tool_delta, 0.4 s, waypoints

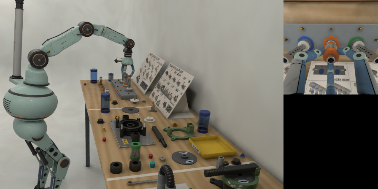R -93 515 2107, -2 100 -1, 24 2 97, 38, tips 0 -27 146, 24 14 146, -23 12 146. Base. Camera 641, 2 30 95, 100 -5 0

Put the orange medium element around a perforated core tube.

R500500501500500500507t500495500i503502500m496502500 B500500500
